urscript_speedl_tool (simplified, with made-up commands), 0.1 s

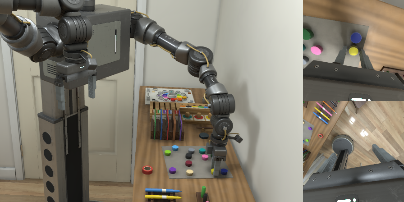R -199 427 990, 0 100 0, -59 0 -81, 110. L 298 809 1233, 0 100 0, 1 0 -100, 40. Base. Camera 833, 2 39 92, 100 -5 0

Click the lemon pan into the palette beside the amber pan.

right: speedl(in_tool([0.000, 0.000, 0.000, 0.00, 0.00, 0.00]), a=5)
right: rq_move(0)
left: speedl(in_tool([0.000, 0.000, 0.000, 0.00, 0.00, 0.00]), a=5)
left: rq_move(255)
set_base([0.000, 0.000, 0.00])
